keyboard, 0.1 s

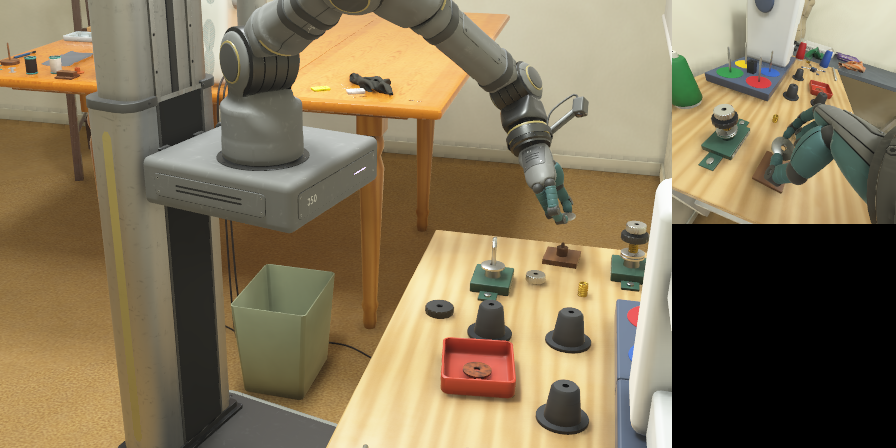R 325 480 1172, 48 86 -19, -38 1 -92, 16, tips 14 18 91, 14 57 92, 5 38 54. Base. Camera 544, 0 38 92, 100 0 0

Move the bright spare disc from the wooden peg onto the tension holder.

> a15 r7 s10 e2 j1 x3
